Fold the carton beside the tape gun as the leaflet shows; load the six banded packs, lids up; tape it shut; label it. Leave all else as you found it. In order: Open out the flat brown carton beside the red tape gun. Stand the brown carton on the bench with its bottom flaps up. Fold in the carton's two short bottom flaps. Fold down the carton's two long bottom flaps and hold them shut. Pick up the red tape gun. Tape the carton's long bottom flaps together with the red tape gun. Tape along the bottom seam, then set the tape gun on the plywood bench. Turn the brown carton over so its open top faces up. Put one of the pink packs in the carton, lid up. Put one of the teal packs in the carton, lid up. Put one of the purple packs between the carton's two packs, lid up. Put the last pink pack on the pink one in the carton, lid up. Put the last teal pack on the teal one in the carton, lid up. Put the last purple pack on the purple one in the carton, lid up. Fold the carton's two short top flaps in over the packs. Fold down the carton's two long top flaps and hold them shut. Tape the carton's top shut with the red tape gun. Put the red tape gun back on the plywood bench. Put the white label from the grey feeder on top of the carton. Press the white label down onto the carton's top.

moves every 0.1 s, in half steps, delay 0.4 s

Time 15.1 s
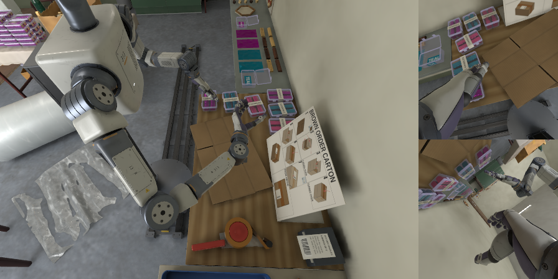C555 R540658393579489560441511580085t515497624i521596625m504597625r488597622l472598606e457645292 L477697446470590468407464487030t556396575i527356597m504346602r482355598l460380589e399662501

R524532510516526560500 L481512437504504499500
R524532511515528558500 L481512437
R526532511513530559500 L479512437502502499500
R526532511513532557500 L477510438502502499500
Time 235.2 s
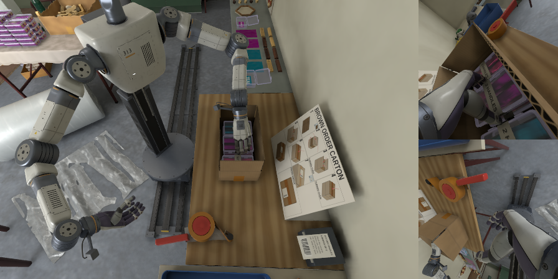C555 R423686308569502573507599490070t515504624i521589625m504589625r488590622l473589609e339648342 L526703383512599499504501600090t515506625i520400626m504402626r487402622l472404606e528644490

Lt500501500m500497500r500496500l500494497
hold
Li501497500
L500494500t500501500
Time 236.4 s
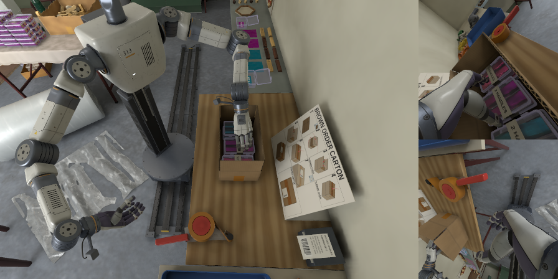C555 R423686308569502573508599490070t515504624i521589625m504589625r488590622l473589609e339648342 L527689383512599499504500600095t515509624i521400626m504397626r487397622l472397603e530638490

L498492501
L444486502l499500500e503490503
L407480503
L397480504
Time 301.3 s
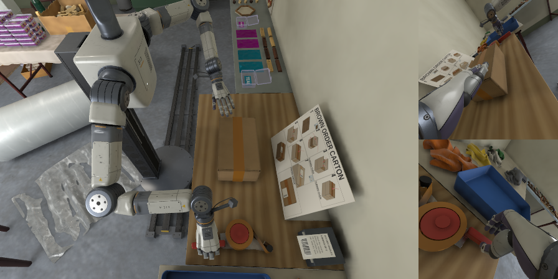C555 R493707278500600500513500401029t515525624i521569625m504569625r487570622l472572610e406661305 L505700438507596473475528593030t556396574i527356597m505346602r482355597l460377585e480618542

R611506479485468450500e523530522
R610502484483468449500
R611500486479466446500
R606500491476466447500
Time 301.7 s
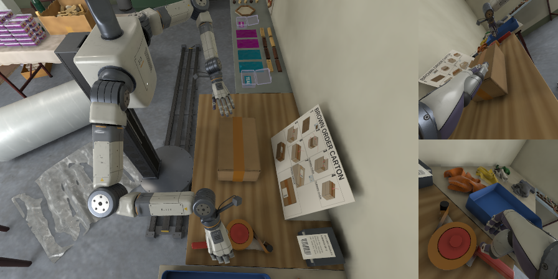C555 R512706274523597497530491405029t515525624i521569625m504569625r487570622l472572610e410663306 L505700438507596473475528593030t556396574i527356597m505346602r482355597l460377585e480618542

R601498495472466448500
R590500502466464456500
R578500510456464465500
R568504519448466480500
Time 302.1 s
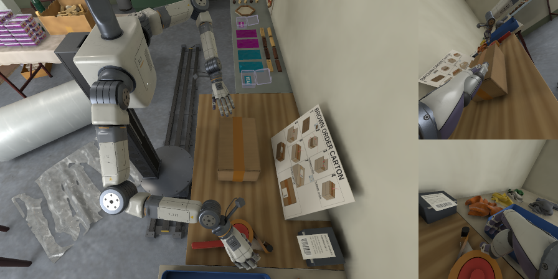C555 R531706270550586495541471414029t515525624i521569625m504569625r487570622l472572610e415668310 L505700438508596473475528593030t556396574i527356597m505346602r482355597l460377585e480618542

R562506525444470494500
R557506524440474503500
R555504523438478508500
R541504519450484509500
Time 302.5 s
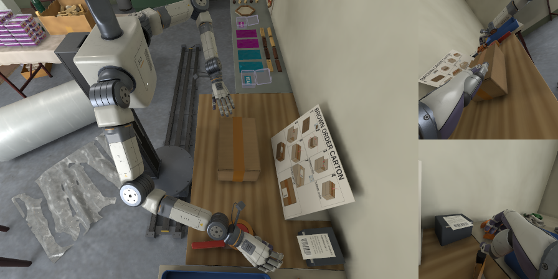C555 R549704270574567493547441434029t515525624i521569625m504569625r487570622l472572610e427677320 L505700438507596473475528593030t556396574i527356597m505346602r482355597l460377585e480618542

R524502510473492506500
R505502503
hold
hold
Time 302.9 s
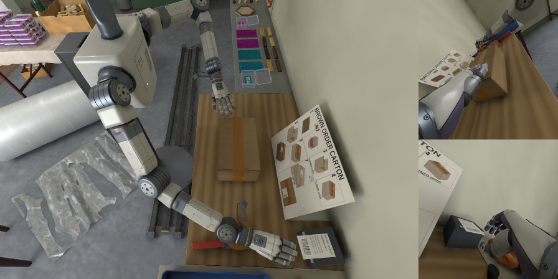C555 R561705274576562482556423471029t515525624i521569625m504569625r487570622l472572610e441678327 L505700438507596473475528593030t556396574i527356597m505346602r482355597l460377585e480618542

hold
hold
R513506496500502500500
R527512492500504500500
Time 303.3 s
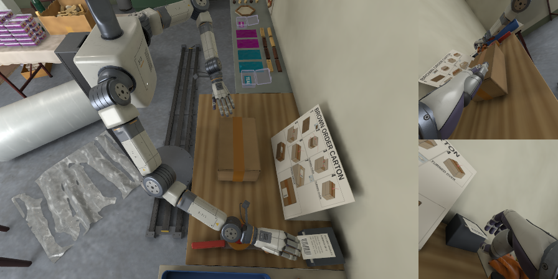C555 R564706275575562477559421482029t515525624i521569625m504569625r487570622l472572610e444677328 L505700438507596473475528593030t556396574i527356597m505346602r482355597l460377585e480618542

R540516494500504500500
R541514496
R542510500
R538504501
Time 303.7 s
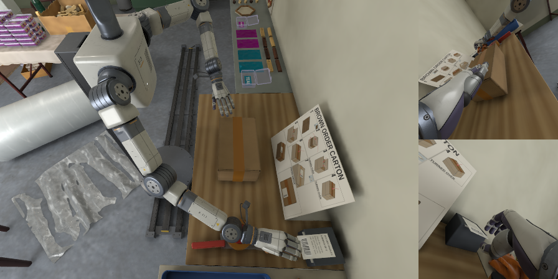C555 R565706274575562477559421482029t515525624i521569625m504569625r487570622l472572610e445677328 L505700438508596473475528593030t556396574i527356597m505346602r482355597l460377585e480618542

R526500503
hold
hold
hold
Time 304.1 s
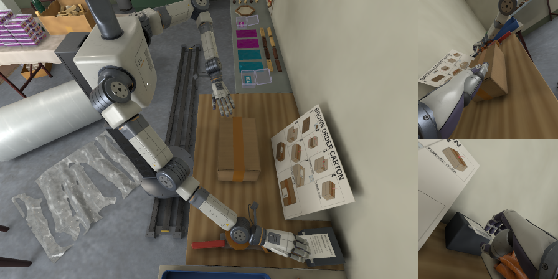C555 R573709274575561476558421481029t515525624i521569625m504569625r487570622l472572610e458670331 L505700438507596473475528593030t556396574i527356597m505346602r482355597l460377585e480618542

hold
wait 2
R499502498
hold
hold
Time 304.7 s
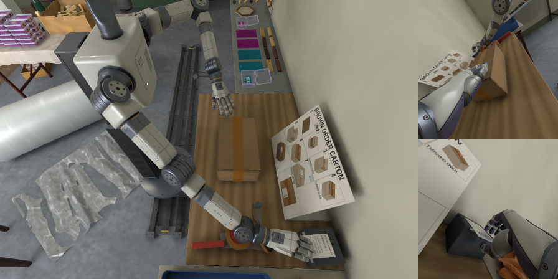C555 R575709274575562476559421481029t515525624i521569625m504569625r487570622l472572610e464665331 L505700438507596473475528593030t556396574i527356597m505346602r482355597l460377585e480618542

hold
R500498500t500504500i500496500m500496500r500494500l500495500
R500496500
R500496500m500496500r500494500l500494500
R500496500t500503500i500496500m500496500r500494500l500494500
R500498500i500496500m500496500r500494500l500494500
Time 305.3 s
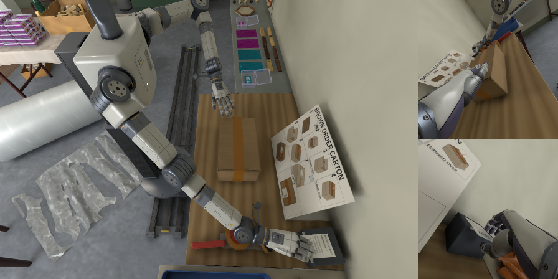C555 R575709274575562476559421481029t515525624i521569625m504569625r487570622l472572610e465664331 L505700438507596473475528593030t556396574i527356597m505346602r482355597l460377585e480618542

R500498500t499502500m500496500r500494500l500494500
R500496500t499503500i500496500m500496500r500494500l500494500
R500496500i500496500m500496500r500494500l500494500
Rt500503500i500496500m500496500r500494500l501494499
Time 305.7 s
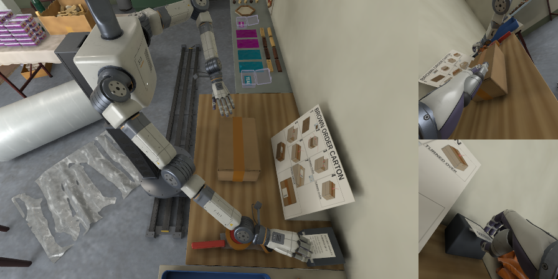C555 R575708274575562476559421481021t516529624i521565625m504564625r487563622l472565610e464665331 L505700438507596473475528593030t556396574i527356597m505346602r482355597l460377585e480618542

Rt500503500i500496500m500496500
Rt500504500i500496500m500496500
Ri500496500m500496500l500499500
Rt500504500i500495500m500495500
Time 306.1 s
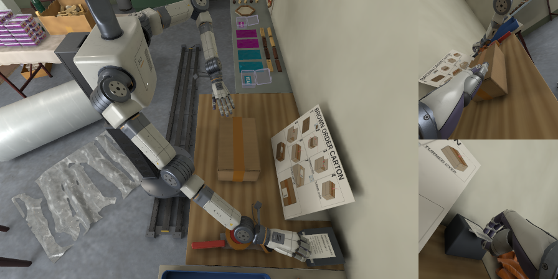C555 R575708274575562476559421481012t515532624i521559625m504559625r487554622l472556610e463666331 L505700438507596473475528593030t556396574i527356597m505346602r482355597l460377585e480618542

R499500498t500505500i500495500
R489496497500502500500t501503500i500499500m501500500r500498499l500498500
R474492497t501509497i500498498m501499498r501497499
R463488496t501512495i499496497m500497498
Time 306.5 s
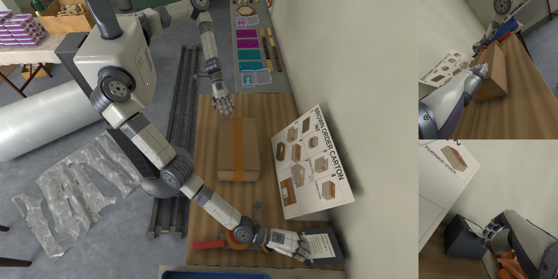C555 R575707274575562476559421481005t515534624i521555625m504554625r487552622l473553609e463666331 L505700438507596473475528593030t556396574i527356597m505346602r482355597l460377585e480618542

R457482496t501512496i499494497r501497499
R453478497i499492497m500497499l500499500
R448476499t501508498
R443472496m501496498l500499500
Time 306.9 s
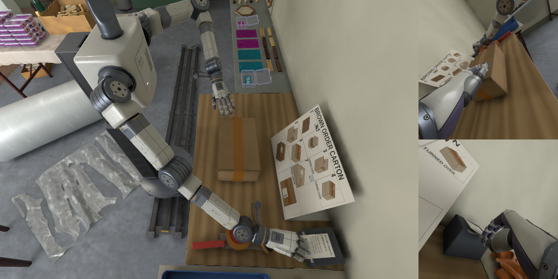C555 R572706273575562475559421480000t515538624i521553625m505553624r487551622l473552609e455672330 L505700438507596473475528593030t556396574i527356597m505346602r482355597l460377585e480618542

R440470501499496498500i500492497m500495498l500499500
R445472531498476492500
R455476566497454484500
R459482592497442482500t500510496l500499500e448496480
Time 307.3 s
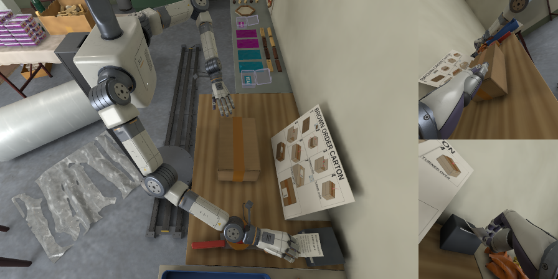C555 R564703273575562475559421480000t515541623i521552624m504552625r488548621l473551609e444676327 L505700438507596473475528593030t556396574i527356597m505346602r482355597l460377585e480618542

R459482600497442484500e456496486
R458482603496444487500e460494485
R458478604495448489500e464492484
R461478606493452492500
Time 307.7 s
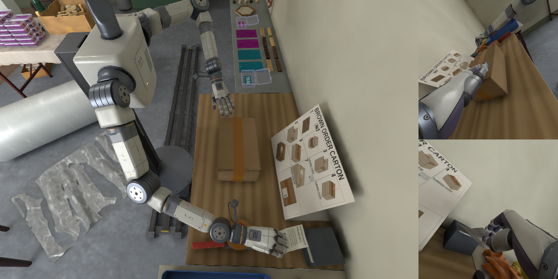C555 R553697281582557489556417492000t515540623i522551624m504551625r488548621l473550609e427677320 L505700438507596473475528593030t556396574i527356597m505346602r482355597l460377585e480618542

R463476607494454493500
R463476605494456493500
R461476606494456493500
R458476604494458493500t500509497i499493498m501495498
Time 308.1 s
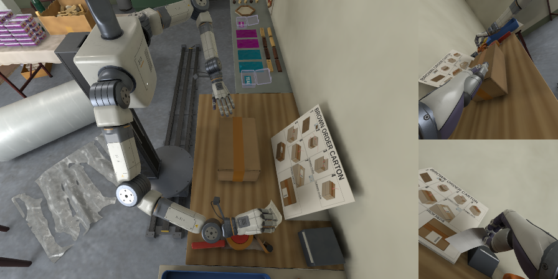C555 R545693302585550517548413514000t515540623i522551624m504551625r488548621l473549609e419676317 L505700438507596473475528593030t556396574i527356597m505346602r482355597l460377585e480618542

R458476604494460495500
R456476603494462495500
R455476601496462495500e490494495
R453474602496462493500t500511496m500495497
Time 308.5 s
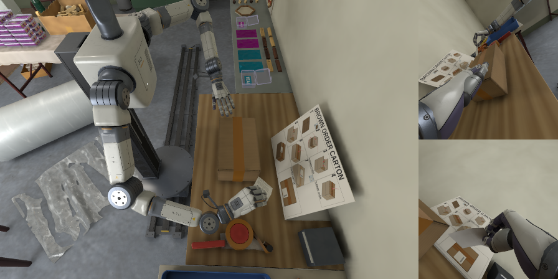C555 R538688323579548538538413530000t515540623i522551625m504551625r488548621l473549609e414673314 L505700438507596473475528593030t556396574i527356597m505346602r482355597l460377585e480618542

R451474602496462493500
R448474599496462493500
R445474596496464493500
R443474594498464492500
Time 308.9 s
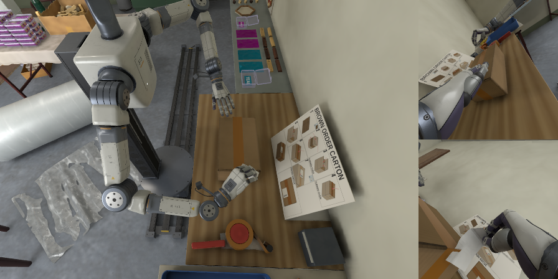C555 R530684341570547553528413540000t515540624i521551625m504551625r488548621l473549609e412671313 L505700438507596473475528593030t556396574i527356597m505346602r482355597l460377585e480618542

R443476588498466494500
R461484558499478496500
R484492524499490498500
hold
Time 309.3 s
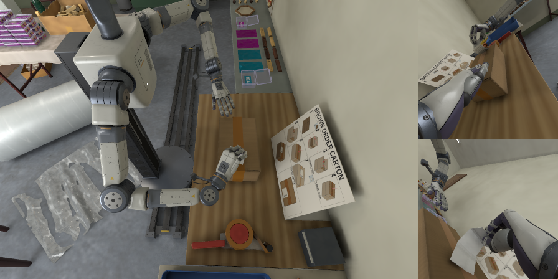C555 R518678363556546569511413549000t515540624i521551625m504550624r488548621l473549609e411670311 L505700438507596473475528593030t556396574i527356597m505346602r482355597l460377585e480618542

R502500499
hold
hold
hold
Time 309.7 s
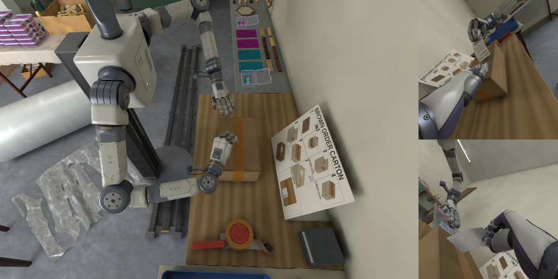C555 R511675373548545575503414550000t515540624i521551625m504550624r488548621l473549609e412669310 L505700438507596473475528593030t556396574i527356597m505346602r482355597l460377585e480618542

Rt499510496m501495497
hold
R501500502
hold
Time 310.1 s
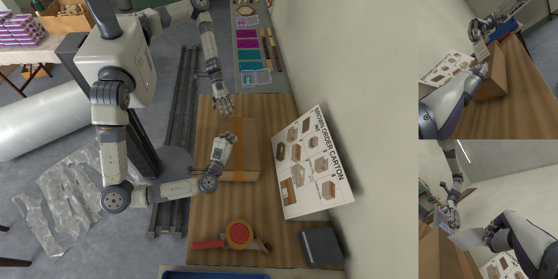C555 R511676373548545575503414550000t515540624i521551625m504550624r488548621l473549609e412669310 L505700438507596473475528593030t556396574i527356597m505346602r482355597l460377585e480618542

hold
hold
R504522499
R506546498
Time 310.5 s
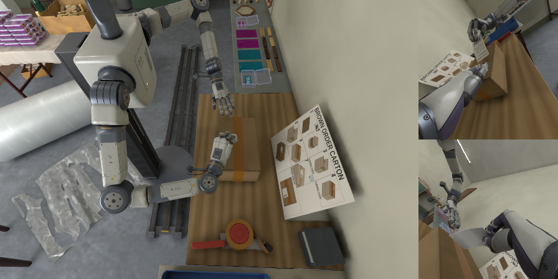C555 R511676373548545575503414550000t515539623i521551625m505550624r488548621l473549609e412669310 L505700438507596473475528593030t556396574i527356597m505346602r482355597l460377585e480618542

R508560498
R506556498
R504548499e504522522
R502540499
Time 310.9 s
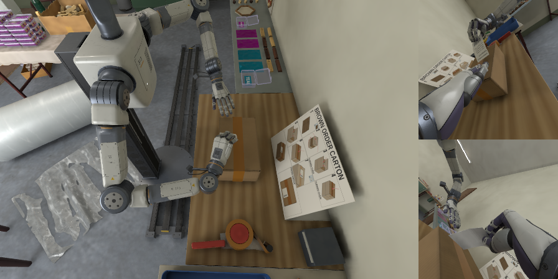C555 R512676373548545575502414550000t515539623i521551625m505550624r488548621l473549609e412669311 L505700438507596473475528593030t556396574i527356597m505346602r482355597l460377585e480618542

R500534500
R500530500
R500522500
hold
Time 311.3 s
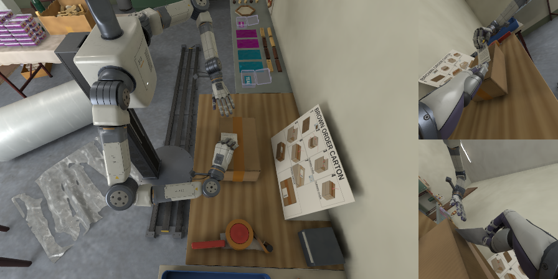C555 R513687373548545575503413550000t515539623i521551625m505550624r488548621l473549609e413674315 L505700438507596473475528593030t556396574i527356597m505346602r482355597l460377585e480618542

hold
hold
R499498498500494500500 L497506457
R501500498500488500500 L497514413
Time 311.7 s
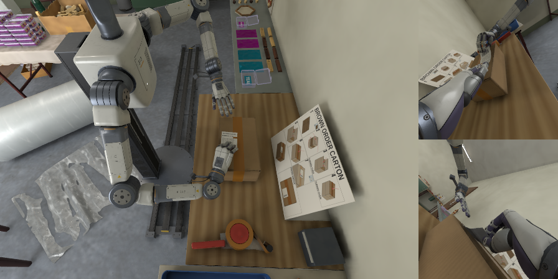C555 R513693373548545575503413550000t515539623i521551625m505550624r488548621l473549609e414676317 L505700438507596473475528593030t556396574i527356597m505346602r482355597l460377585e480618542

L496520389
R503502497 L499522400
L498526432498500499500
L497530463
